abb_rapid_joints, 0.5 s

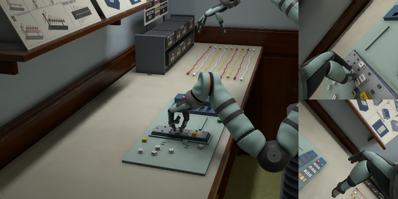R joints 127 71 -81 113 -123 98 -138, 517 -135 1095, 0 0 -100, 100 0 0, 81, tips 13 -10 103, 18 89 104, 3 90 105. L joints 38 34 -2 114 66 -116 62, 561 264 846, 3 0 -100, -100 3 -3, 3, tips 13 -27 104, 13 -50 106, 6 -37 57. Torso joints 162. Base. Camera 284 1442 1429, 28 -89 -37, -96 -30 -2
T_ROB_R: MoveAbsJ [127.2,70.5,-80.9,113.1,-123.2,98.2,-137.9], vmax, fine, tool0;
T_ROB_R: g_MoveTo 80.6;
T_ROB_R: Set_thumb [12.6,-10.3,103.3];
T_ROB_R: Set_index [17.8,89.0,104.3];
T_ROB_R: Set_middle [3.4,89.6,105.3];
T_ROB_L: MoveAbsJ [38.2,34.0,-2.2,114.1,66.1,-116.5,61.5], vmax, fine, tool0;
T_ROB_L: g_MoveTo 3.4;
T_ROB_L: Set_thumb [13.0,-27.4,104.3];
T_ROB_L: Set_index [13.1,-49.7,105.7];
T_ROB_L: Set_middle [5.8,-36.9,56.7];
Set_torso [162.2];
Set_base [0.0,0.0,0.0];

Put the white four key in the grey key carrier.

T_ROB_R: MoveAbsJ [127.2,70.5,-80.9,113.1,-123.3,98.2,-137.9], vmax, fine, tool0;
T_ROB_L: MoveAbsJ [37.5,33.9,-2.4,113.8,65.0,-115.1,60.6], vmax, fine, tool0;
T_ROB_L: g_MoveTo 0.1;
T_ROB_L: Set_thumb [13.5,-33.8,102.6];
T_ROB_L: Set_index [14.1,-43.3,103.9];
T_ROB_L: Set_middle [5.7,-36.8,57.2];
Set_base [0.0,-0.2,0.0];
